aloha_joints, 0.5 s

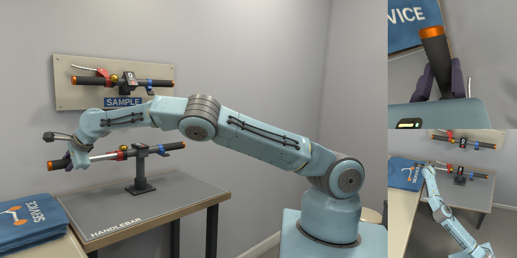R joints -31 65 -47 50 -129 -36 -63, 864 166 171, 74 -5 -67, 62 -35 70, 30. Torso joints 527. Base. Camera 183 775 410, 35 -92 -16, -93 -36 2
[-0.543, 1.128, -0.820, 0.872, -2.250, -0.630, -1.091, 0.42, 0.527, 0.000, 0.000, 0.000]

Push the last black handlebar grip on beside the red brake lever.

[-0.544, 1.111, -0.810, 0.909, -2.247, -0.609, -1.125, 0.00, 0.527, 0.000, 0.000, 0.000]
